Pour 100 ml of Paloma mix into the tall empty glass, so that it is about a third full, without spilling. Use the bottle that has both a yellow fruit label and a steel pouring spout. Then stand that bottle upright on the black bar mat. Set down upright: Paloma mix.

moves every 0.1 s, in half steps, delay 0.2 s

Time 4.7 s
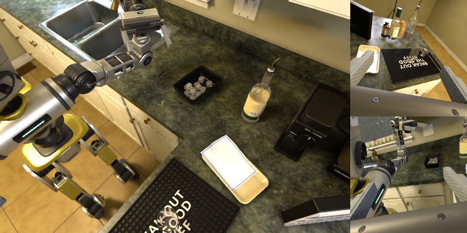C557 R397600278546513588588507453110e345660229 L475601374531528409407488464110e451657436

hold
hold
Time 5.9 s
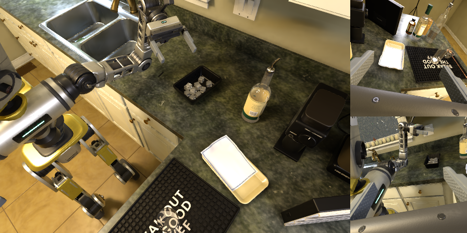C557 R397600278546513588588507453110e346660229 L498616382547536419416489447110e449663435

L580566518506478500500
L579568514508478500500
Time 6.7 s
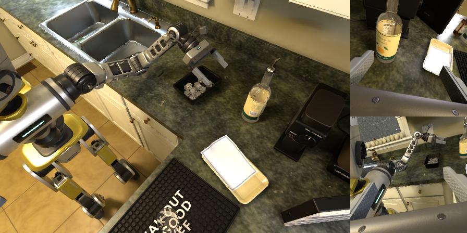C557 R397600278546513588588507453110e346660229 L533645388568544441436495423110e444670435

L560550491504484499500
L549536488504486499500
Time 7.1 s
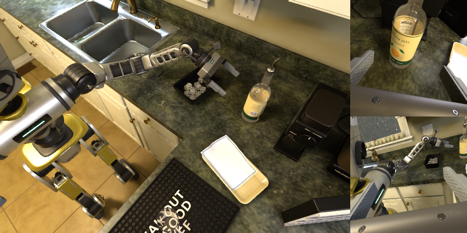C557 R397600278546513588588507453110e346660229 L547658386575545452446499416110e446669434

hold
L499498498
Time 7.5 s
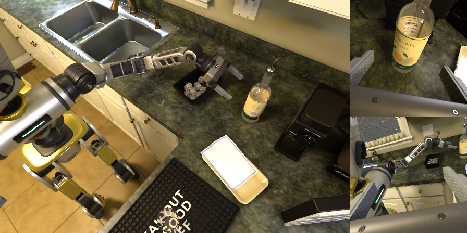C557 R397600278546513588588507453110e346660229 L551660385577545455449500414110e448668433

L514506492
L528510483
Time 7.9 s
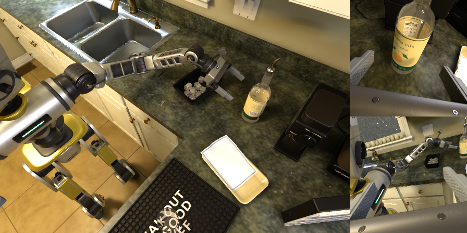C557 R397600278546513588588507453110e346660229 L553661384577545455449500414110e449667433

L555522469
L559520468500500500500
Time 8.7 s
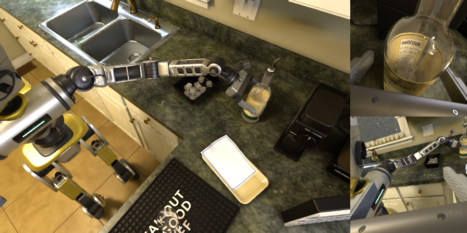C557 R397600278546513588588507453110e346660229 L573668372577545454449500414110e464662418

hold
hold
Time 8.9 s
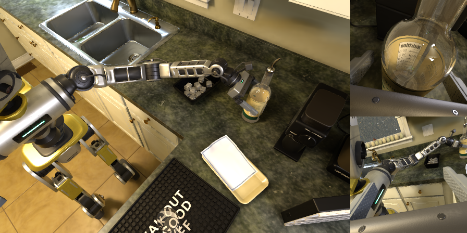C557 R397600278546513588588507453110e346660229 L574668371577545454449500414110e465662416

L500500500500500500460
L500500500500500500460
L500500500500500500460
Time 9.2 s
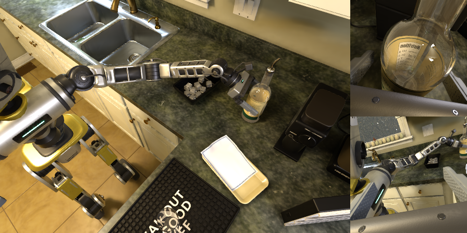C557 R397600278546513588588507453110e346660229 L574668371577545454449500414110e465662415

L501500502500500500460
L501500502500500500490
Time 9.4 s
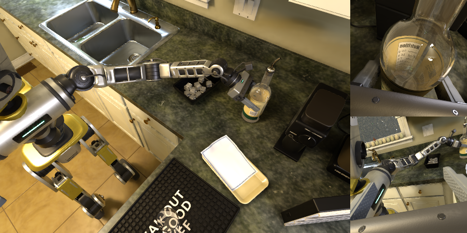C557 R397600278546513588588507453110e346660229 L574668371577545454449500414074e465662415

L501500502500500500490
L501500502500500500490
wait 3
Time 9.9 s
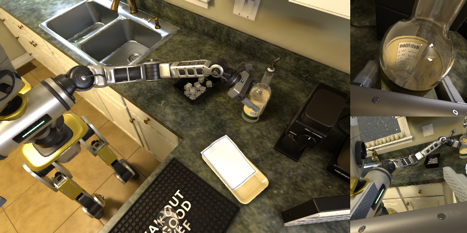C557 R397600278546513588588507453110e346660229 L574668371577545454449500414074e465662416

hold
L498478494
L495458485500504500500
L487438462499510498500
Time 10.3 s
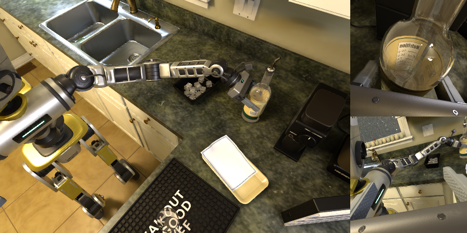C557 R397600278546513588588507453110e346660229 L574668371577545454449500414074e465662416

L472436440501516498500
L460446420506522492500
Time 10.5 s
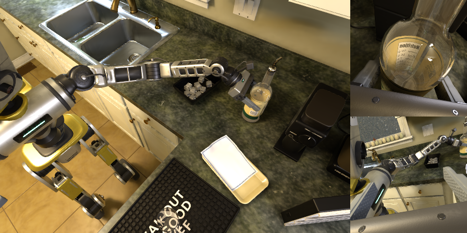C557 R398600278546513588588507453110e346660229 L574665370576546454448500415074e466661415

L451460412511524486500
L448474417516524483500e501510489
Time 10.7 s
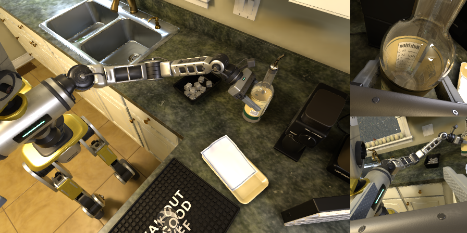C557 R397600278546513588588507453110e346660229 L571659364573546450443501418074e467659413

L451478427521522479500e502508491
L455484438525520478500
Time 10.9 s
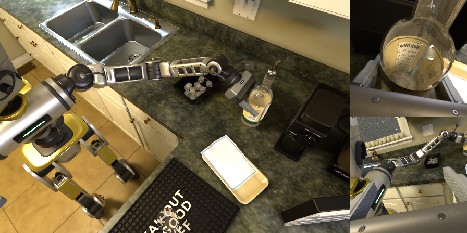C557 R397600278546513588588507453110e346660229 L568655357571545446438505422074e467659413

L459486447525518478500
L461486453525516480500
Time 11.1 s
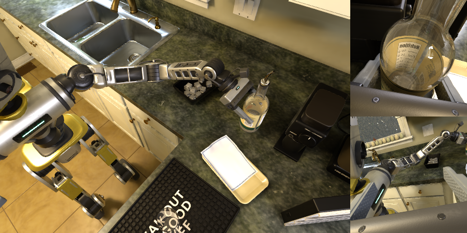C557 R397600278546513588588507453110e346660229 L562653348570544443432514428074e468660412

L462488455527516479500
L462492457527514479500
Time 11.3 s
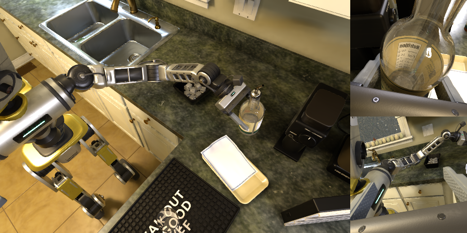C557 R397600278546513588588507453110e346660229 L557652340569544443429530437074e468660411

L465494458527514479500
L465494460527514479500
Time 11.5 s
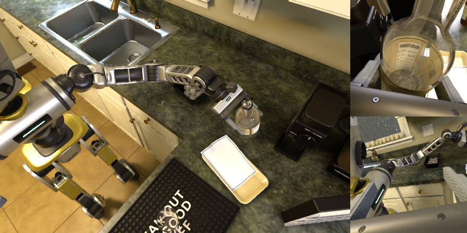C557 R397600278546513588588507453110e346660229 L553651335569545444428542445074e468659411

L466494462530512481500
L466496462530512481500
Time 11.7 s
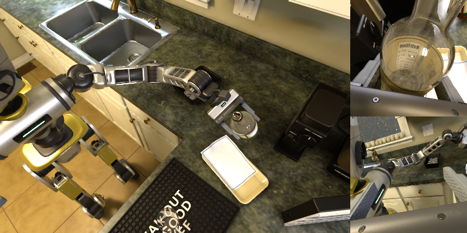C557 R397600278546513588588507453110e346660229 L549650331570545445429552453074e469659410

L468496464530512481500
L468498464532510480500
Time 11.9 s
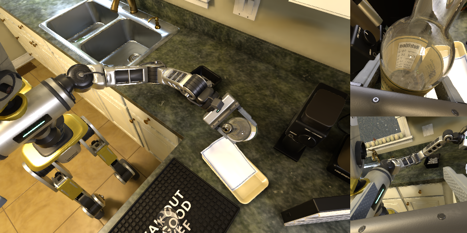C557 R397600278546513588588507453110e346660229 L545650327571546447431562463074e470659408

L468498462532508482500
L468500462532508482500
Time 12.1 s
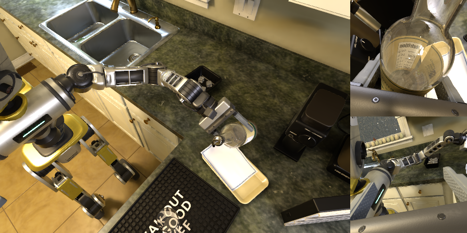C557 R397600278546513588588507453110e346660229 L542650323572547449434571473074e471658406

L468502464532508482500
L468504462533508484500
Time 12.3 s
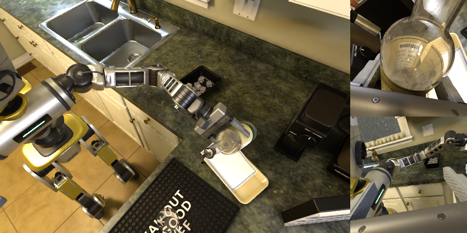C557 R397600278546513588588507453110e346660229 L538650319574548453439578484074e472658402

L470506461533508486500
L472508460531506486500
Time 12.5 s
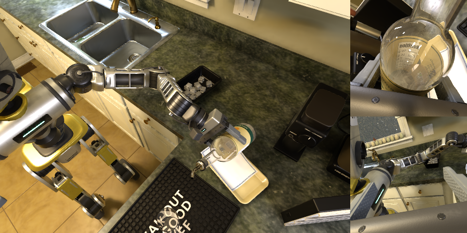C557 R397600278546513588588507453110e346660229 L535651314576549457444583496074e473658399

L475510466528504488500
L481508470522504491500
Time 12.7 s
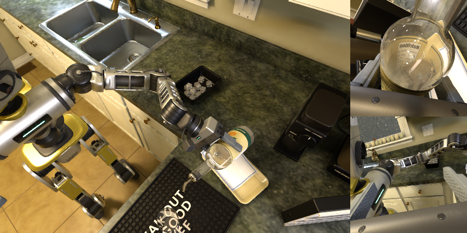C557 R397600278546513588588507453110e346660229 L532652310577550461448585508074e474657394

L486506479519504492500
L490502488
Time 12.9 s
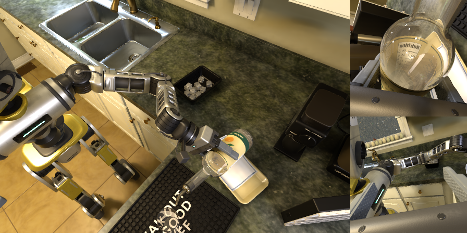C557 R397600278546513588588507453110e346660229 L529653306579551465452586518074e475657389

L495500497504500499500
hold
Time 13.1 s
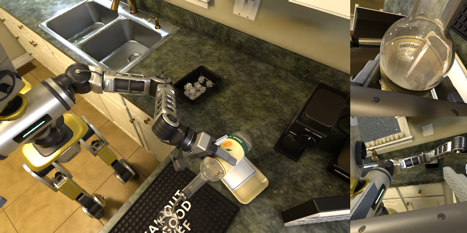C557 R397600278546513588588507453110e346660229 L528654304580551468455586524074e475656386

L500496500
hold
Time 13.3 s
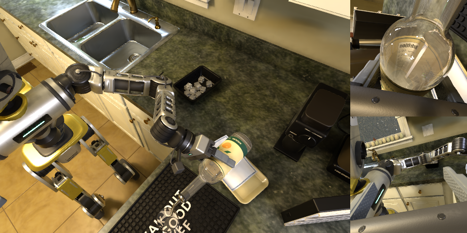C557 R397600278546513588588507453110e346660229 L527655303580551468455586526074e475656386

L498494501501500498500
L499482502505500490500
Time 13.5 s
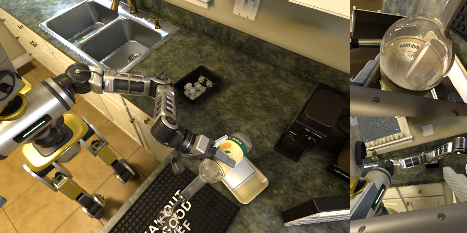C557 R397600278546513588588507453110e346660229 L528655303580552469455585526074e475656385

L501470502512500484500
L499458502518500478500
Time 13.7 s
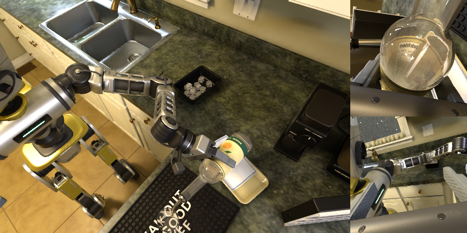C557 R397600278546513588588507453110e346660229 L528655303580552469455585526074e475656385

L498452501522500477500e508462493
L496446499522500475500e510448493
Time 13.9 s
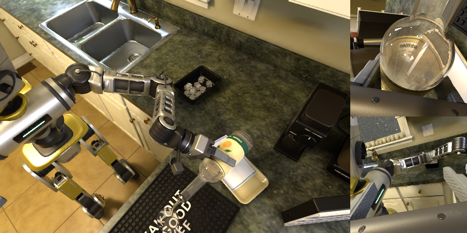C557 R397600278546513588588507453110e346660229 L528652303583548471460587529074e475655385

L498442501522500475500e508450493
L493442498524500476500e506454486
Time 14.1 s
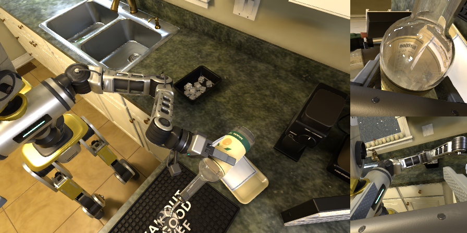C557 R397600278546513588588507453110e346660229 L528647303587543474467587537074e476652384

L489440493524500476500e505450488
L486442488522500475500e504438486
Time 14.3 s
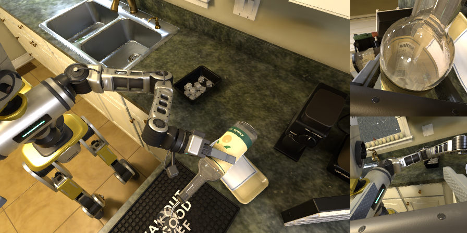C557 R397600278546513588588507453110e346660229 L527641303590537478476587544074e477646383

L483442484522500475500e500430485
L480442483522500475500e497434482
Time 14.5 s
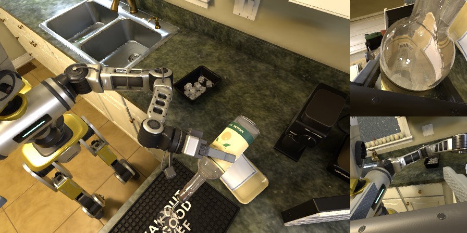C557 R397600278546513588588507453110e346660229 L527635303593530481483584552074e478641382

L477442480522500477500e493436477
L474446476520500477500e490440474
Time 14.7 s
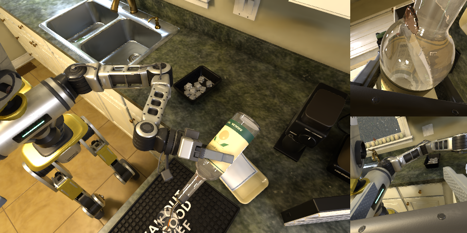C557 R397600278546513588588507453110e345660229 L525629301596522483491580559074e478633380

L474452476518500478500e489446476
L479462479518500482500e489458478
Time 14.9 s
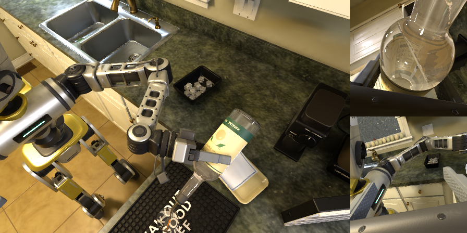C557 R397600278546513588588507453110e346660229 L523623299598515485499575566074e477627378

L483470486512500486500e490468482
L489482493506500492500
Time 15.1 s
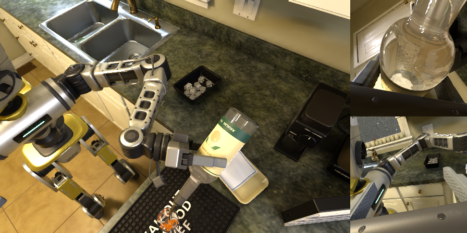C557 R397600278546513588588507453110e346660229 L520619296599508486505570571074e476621375

hold
hold
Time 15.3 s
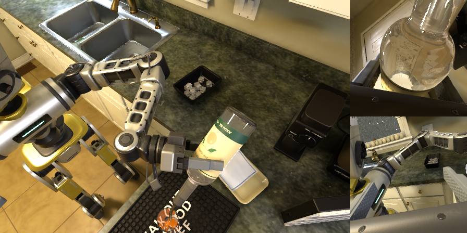C557 R397600278546513588588507453110e345660229 L518616294599503486508566575074e475617373

L501498502500500500500
hold
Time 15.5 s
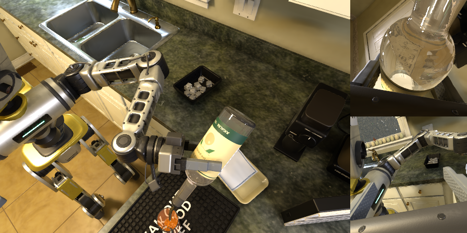C557 R397600278546513588588507453110e345660229 L518615294599502486509565575074e475617373

hold
hold
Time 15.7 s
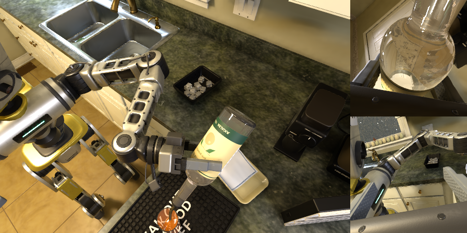C557 R397600278546513588588507453110e345660229 L518615294599502486509565575074e475617373

hold
L498496501
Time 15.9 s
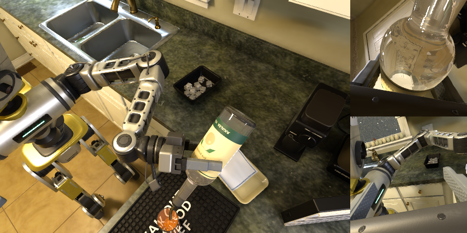C557 R397600278546513588588507453110e345660229 L518615294599502486509565575074e475617373

hold
hold
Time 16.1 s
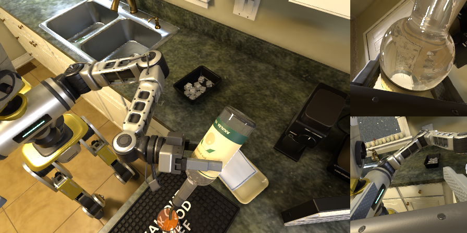C557 R397600278546513588588507453110e345660229 L518615294599502486509565575074e475617373

hold
hold
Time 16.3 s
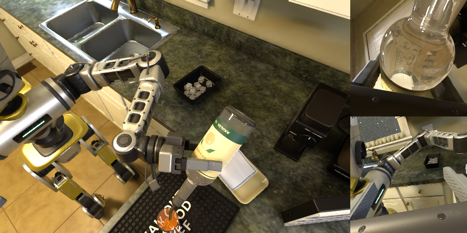C557 R397600278546513588588507453110e345660229 L518615294599502486509565575074e475617373

hold
hold
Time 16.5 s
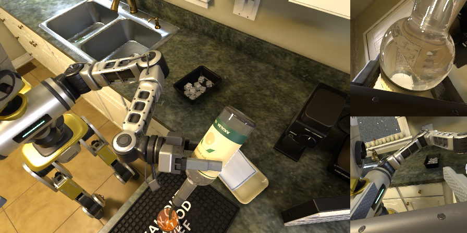C557 R397600278546513588588507453110e345660229 L518615294599502486509565575074e475617373

hold
hold
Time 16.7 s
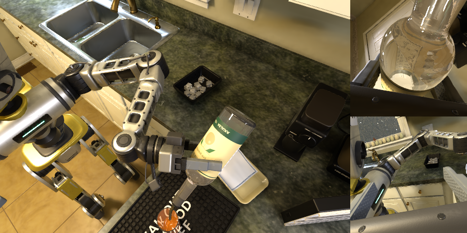C557 R397600278546513588588507453110e345660229 L518615294599502486509565575074e475617373

hold
hold
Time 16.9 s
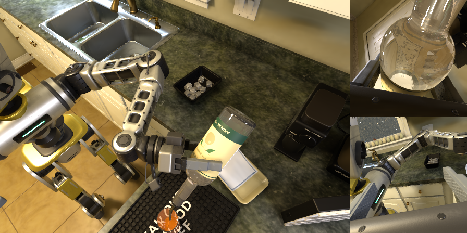C557 R397600278546513588588507453110e345660229 L518615294599502486509565575074e475617373

hold
hold
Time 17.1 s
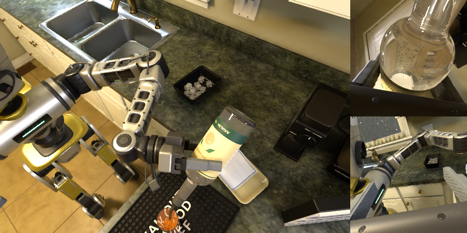C557 R397600278546513588588507453110e345660229 L518615294599502486509565575074e475617373

hold
hold
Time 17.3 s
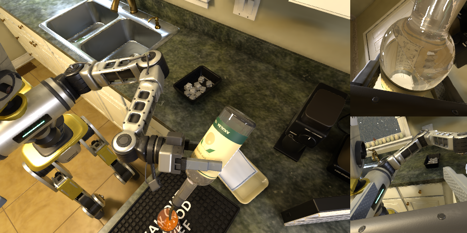C557 R397600278546513588588507453110e345660229 L518615294599502486509565575074e475617373

hold
hold
